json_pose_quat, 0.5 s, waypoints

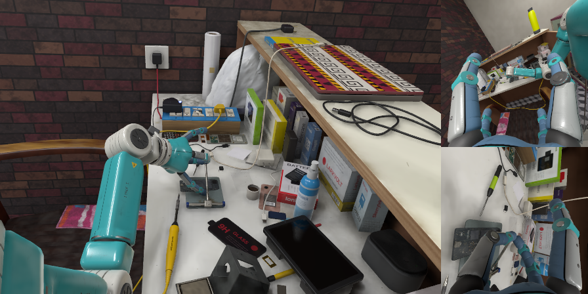R 572 -534 69, 45 -75 -48, -56 -66 50, 0, tips 0 -5 120, 76 0 122, 0 5 121, -75 0 122. L 338 61 326, 8 -99 -7, -95 -10 31, 126, tips 0 73 123, 73 0 123, 0 -73 123, -73 0 123. Camera -131 -443 528, 85 -16 -51, -14 -99 7
{"right": {"position": [0.572, -0.534, 0.069], "rotation": [0.371, 0.842, -0.181, 0.347], "gripper": 0.000, "thumb": [0.000, -0.005, 0.120], "index": [0.076, 0.000, 0.122], "middle": [0.000, 0.005, 0.121], "ring": [-0.075, 0.000, 0.122]}, "left": {"position": [0.338, 0.061, 0.326], "rotation": [0.535, 0.609, -0.405, 0.424], "gripper": 0.126, "thumb": [0.000, 0.073, 0.123], "index": [0.073, 0.000, 0.123], "middle": [0.000, -0.073, 0.123], "ring": [-0.073, 0.000, 0.123]}}

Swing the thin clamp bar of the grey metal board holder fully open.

{"right": {"position": [0.568, -0.535, 0.070], "rotation": [0.353, 0.822, -0.179, 0.410], "thumb": [0.000, 0.017, 0.102], "middle": [0.000, -0.026, 0.090]}, "left": {"position": [0.339, 0.061, 0.326]}}
